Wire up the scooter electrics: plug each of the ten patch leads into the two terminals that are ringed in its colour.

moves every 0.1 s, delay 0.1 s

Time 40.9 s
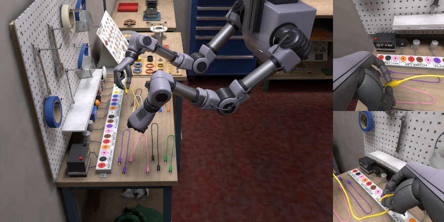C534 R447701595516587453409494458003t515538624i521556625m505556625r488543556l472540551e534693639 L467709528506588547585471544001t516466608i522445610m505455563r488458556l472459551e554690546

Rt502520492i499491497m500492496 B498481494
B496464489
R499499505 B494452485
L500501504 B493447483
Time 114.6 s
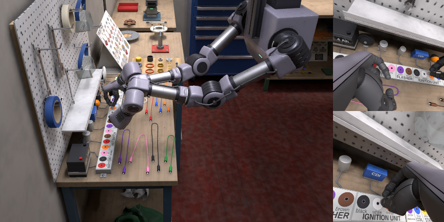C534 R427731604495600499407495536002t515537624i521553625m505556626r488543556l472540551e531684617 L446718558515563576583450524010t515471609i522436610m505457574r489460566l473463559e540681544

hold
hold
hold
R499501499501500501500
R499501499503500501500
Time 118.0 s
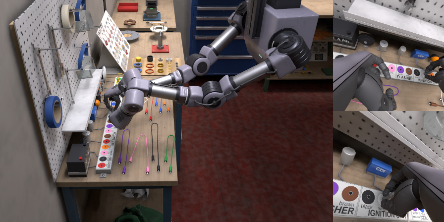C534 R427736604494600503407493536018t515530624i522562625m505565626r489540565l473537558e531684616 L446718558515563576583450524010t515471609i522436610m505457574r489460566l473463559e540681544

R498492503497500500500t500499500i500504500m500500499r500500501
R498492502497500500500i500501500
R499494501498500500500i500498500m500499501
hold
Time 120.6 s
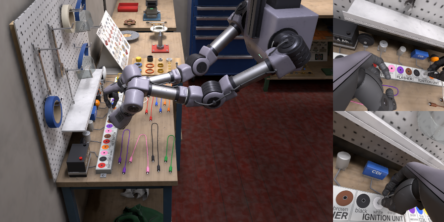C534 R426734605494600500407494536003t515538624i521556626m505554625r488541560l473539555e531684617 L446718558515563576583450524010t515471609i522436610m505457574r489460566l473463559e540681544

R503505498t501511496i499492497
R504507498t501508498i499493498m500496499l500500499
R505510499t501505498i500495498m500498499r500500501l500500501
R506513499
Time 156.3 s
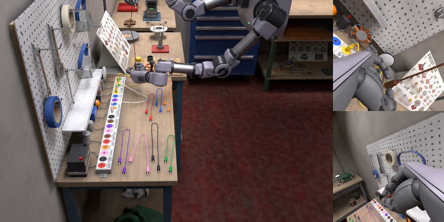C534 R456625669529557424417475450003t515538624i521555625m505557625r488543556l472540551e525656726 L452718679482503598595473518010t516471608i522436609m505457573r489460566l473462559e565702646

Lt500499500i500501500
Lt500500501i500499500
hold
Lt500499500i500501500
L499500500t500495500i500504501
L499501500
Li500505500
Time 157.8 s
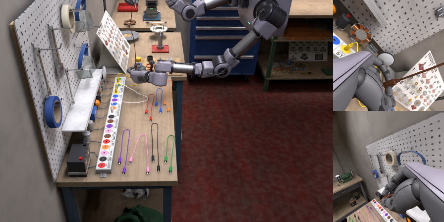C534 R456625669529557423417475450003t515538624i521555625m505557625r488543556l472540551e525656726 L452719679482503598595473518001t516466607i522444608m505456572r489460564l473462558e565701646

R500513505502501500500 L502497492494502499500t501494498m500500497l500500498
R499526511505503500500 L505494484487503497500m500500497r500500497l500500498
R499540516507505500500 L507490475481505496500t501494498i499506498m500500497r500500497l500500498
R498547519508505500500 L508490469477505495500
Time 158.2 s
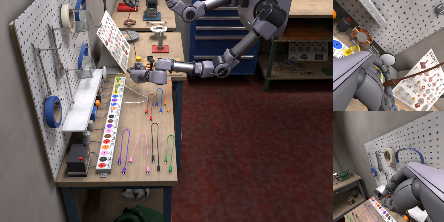C534 R455632672527561425416478451003t515538624i521555625m505557625r488543556l472540551e526662727 L453718675485516598594473519000t515466608i522444609m505456568r489460560l473462555e565701645

R498552521509506500500 L508489465475506494500m500500497r500499497l500499498
R498553521510506500500 L509489463474505493500
R498556522511506500500 L510488459473505492500m500500497l500499498
R498554521510505501500t502515495m500493497 L510489459474504492500i500506496m500499498r500499499l500499498
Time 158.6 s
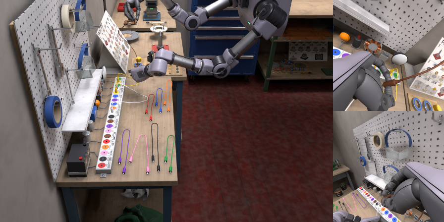C534 R455651680522569431412483456003t515538624i521555625m505557625r488543556l472540551e530672728 L456715662493545589594472521000t515466608i522444610m505456565r488459557l473462553e562699642

R498554521510505501500t502514495m500494497 L510488458474504491500
R498554520510506500500 L511488458474503491500
R498554520510506500500 L512488460476502491500
R499554520509506500500 L511490464478502492500
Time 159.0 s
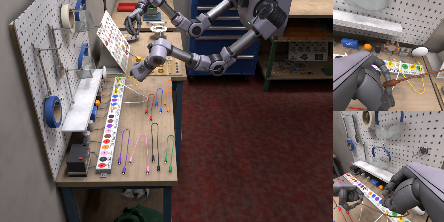C534 R454674689516578439409488461003t515538624i521555625m505557625r488543556l472540551e537683730 L461712644504574567591470527000t515466608i522445609m505455563r488458556l472461551e557694638

R499551519509505500500 L508493473484501494500
R498545517508505500500 L505495482489501496500
R498534513506504500500 L503497491
R499523508504502500500 L501499497498501499500
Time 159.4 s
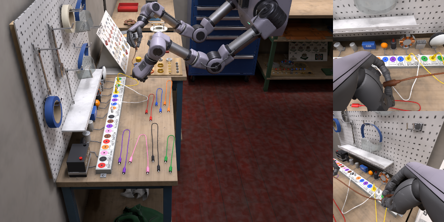C534 R453695697512585448406493467003t515538624i521555625m505557625r488543556l472540551e543691732 L465709631511587548589470534001t515466608i522445609m505455563r488458556l472461551e554691637

R500511504502501500500
hold
hold
hold
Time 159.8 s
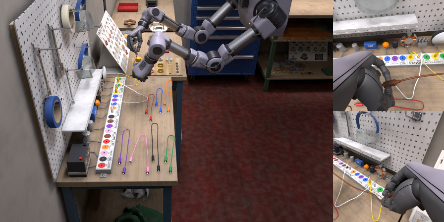C534 R453701699511586451405494468003t515538624i521555625m505557625r488543556l472540551e545693733 L465709630513588546589470533001t515466608i522445609m505455563r488458556l472461551e553690637

hold
hold
R500499499
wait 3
B500502500
B502507500
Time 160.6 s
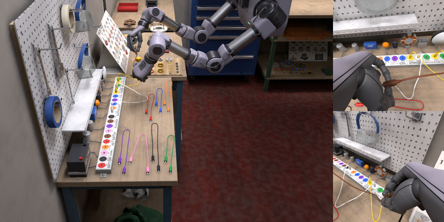C534 R453701699511586451405494468003t515538624i521555625m505557625r488543556l472540551e545693732 L465709630513588546589470533001t515466608i522445609m505455563r488458556l472461551e553690637

B503514501
B505522501
B506530502
B508537502
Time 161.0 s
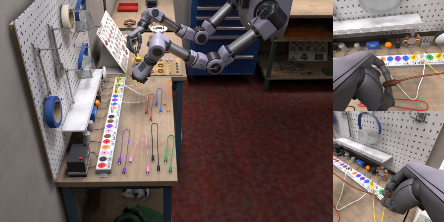C534 R452701694511586451405494468003t515538624i521555625m505557625r488543556l472540551e544693727 L465709625513588546589470534001t515466608i522445609m505455563r488458556l472461551e553690632

B510544502
B511550502
B512556503
B513561503
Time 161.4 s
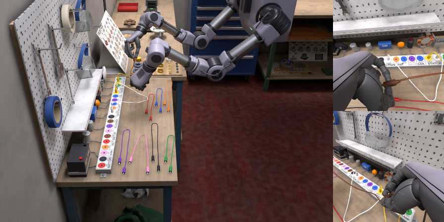C534 R451701675511586451406494468003t515538624i521555625m505557625r488543556l472540551e542693709 L464709607512588546589470534001t515466608i522445609m505455563r488458556l472461551e552690614

B514564503
B516569504
B516570504
B516572504
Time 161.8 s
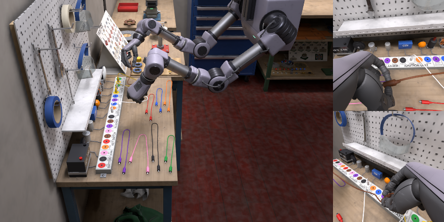C534 R449701647512586451406494467003t515538624i521555625m505557625r488543556l472540551e540693681 L462709578512588546589470535001t515466608i522445609m505455563r488458556l472461551e550690586

B516573503
B516573504
B516574504
B516573504
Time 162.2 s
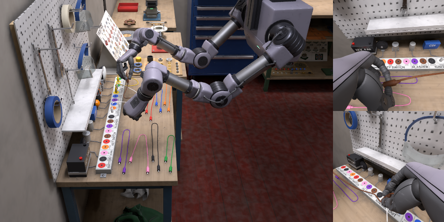C534 R447701614512586451406494466003t515538624i521555625m505557625r488543556l472540551e537693650 L461709546511588546588470536001t515466608i522445609m505455563r488458556l472461551e549690555

B515570503
B515567503
Lt503494498m500499499r500499499l500499499 B514563503
B513559504
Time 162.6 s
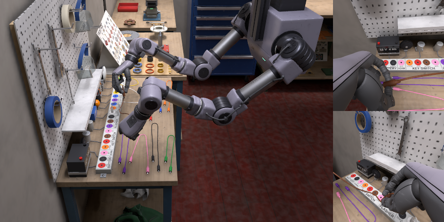C534 R445701582513586451407494465003t515538624i521555625m505557625r488543556l472540551e535693620 L460709515511588546588470537001t515466608i522445609m505455563r488458556l472461551e548690525

B511554503
R500500501 B510548503
B509540502
B508534502
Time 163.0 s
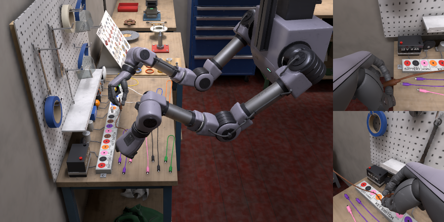C534 R444701555513586451407494464003t515538624i521555625m505557625r488543556l472540551e534693591 L460709487510588546588470538001t516466608i522445609m505454562r488457555l472460550e547690497

B506527501
B504519501
B503512500
hold
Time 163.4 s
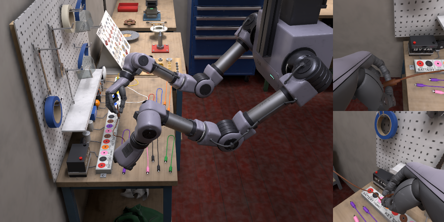C534 R444701545513586451407494464003t515538624i521555625m505557625r488543556l472540551e533693583 L460709477510588547587470538001t516466608i522445609m505454562r488457555l472460550e547690488

hold
hold
hold
hold
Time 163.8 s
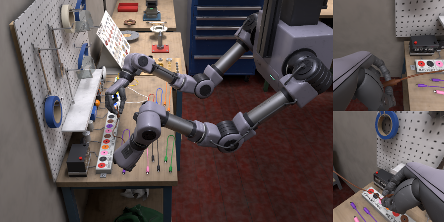C534 R443701544513586452407494464003t515538624i521555625m505557625r488543556l472540551e533693582 L459709477510588547587470538001t516466608i522445609m505454562r488457555l472460550e547690487

hold
hold
R496504510504506499500 L495503514504500499500
R491509521508512499500 L489507528509500499500
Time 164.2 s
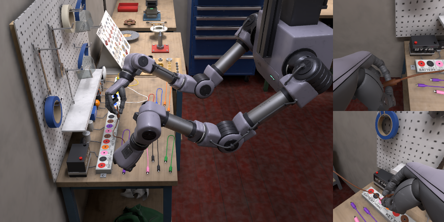C534 R443701544513586452407494464003t515538624i521555625m505557625r488543556l472540551e533693582 L459709476510588547587470538001t516466608i522445609m505454562r488457555l472460550e547690487

R487514531511517499500 L484511543514500499500
R485518537513521499500t503515495m500493497 L482514550516500498500
R484519540515523499500t503517494i499491497m500492497 L482516554517500497500
R483520542516524499500t503519493i499490496m500491496 L482517555518499497500
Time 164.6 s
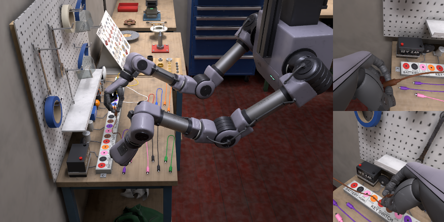C534 R438706556505592462401499485003t515538624i521555625m505557625r488543556l472540551e534694582 L454713492513578561587462532001t516466608i522445609m505454562r488457555l472460550e545688493

R483520542517523500500t503519492i499489496 L484516552517499498500
R484521543517523500500 L486516547515499498500
R486521539516521501500 L490512535511499498500
R488521532514518501500 L494507523507499499500
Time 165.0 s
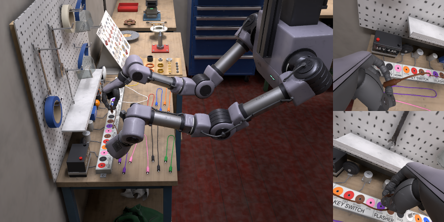C534 R431715574497599483402500517003t516539624i521556626m505557625r488543556l472540551e533693583 L448719514515561577584451522001t516466608i522445609m505454562r488457555l472460550e542684498

R491524522510513501500 L497504511504499500500
R494525514506508501500
R497526507t501515495i499490496m500492496
R498523502t500512496i499491497m500493497
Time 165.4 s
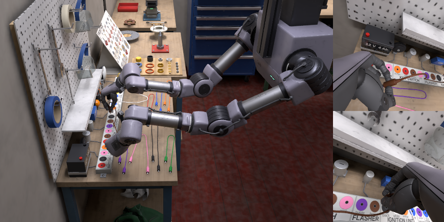C534 R427724585495600498407496536002t516539624i521556626m505557625r488543556l472540551e532693584 L446721521515555582584449519001t516466608i522445609m505454562r488457555l472460550e541682500

R499518500501500500500
R499511500i499492497m500494497 Lt500494498
R500505500
hold
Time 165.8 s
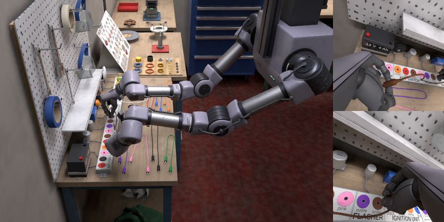C534 R427732585495600500407495537003t515538624i521555626m505557625r488543556l472540551e533693584 L446721521515556582584449519001t516466608i522445609m505454562r488457555l472460550e541682500

R500500500
hold
Rt502516494i499491496m500492496
R500501499499500501500t503524490i499487495m500489494
